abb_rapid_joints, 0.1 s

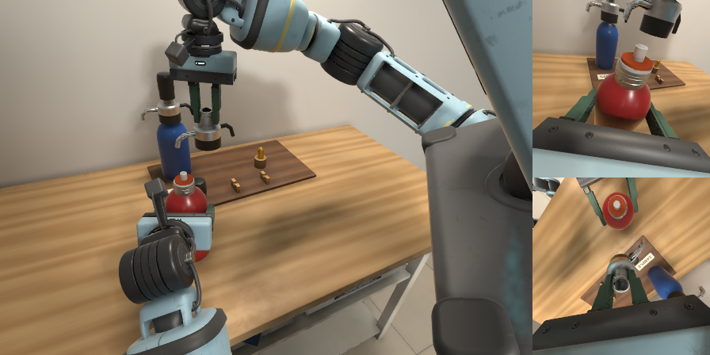R joints 143 25 -88 68 -76 106 -63, 598 -175 258, 0 1 -100, 95 32 0, 25. L joints 68 4 -28 103 -129 66 -21, 580 -61 111, 41 -84 -36, -90 -44 0, 79. Torso joints 329. Base. Camera 297 292 504, 28 -77 -58, -92 -38 6
T_ROB_R: MoveAbsJ [142.9,24.6,-88.2,67.7,-75.9,106.3,-63.0], vmax, fine, tool0;
T_ROB_R: g_MoveTo 25.3;
T_ROB_L: MoveAbsJ [67.9,4.1,-28.3,102.7,-128.8,65.8,-20.7], vmax, fine, tool0;
T_ROB_L: g_MoveTo 78.5;
Set_torso [328.8];
Set_base [0.0,0.0,0.0];

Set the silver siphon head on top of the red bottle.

T_ROB_R: MoveAbsJ [143.3,18.2,-87.2,64.1,-75.3,106.7,-60.9], vmax, fine, tool0;
T_ROB_R: g_MoveTo 15.4;
T_ROB_L: MoveAbsJ [68.0,4.1,-28.3,102.8,-128.8,66.0,-20.5], vmax, fine, tool0;
T_ROB_L: g_MoveTo 68.6;
Set_base [-0.2,-0.1,0.0];
